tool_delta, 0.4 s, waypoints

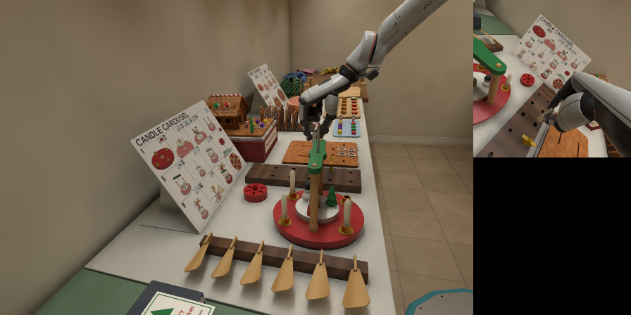R 218 326 852, -8 100 1, -98 -8 19, 0, tips 21 51 177, 22 81 179, 9 62 93, -14 58 82, -31 58 74. Base. Camera 485, -4 41 91, 100 10 0

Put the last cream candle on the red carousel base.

R532490467501497526500t501509498i501493497m500502497r500502498l500500499
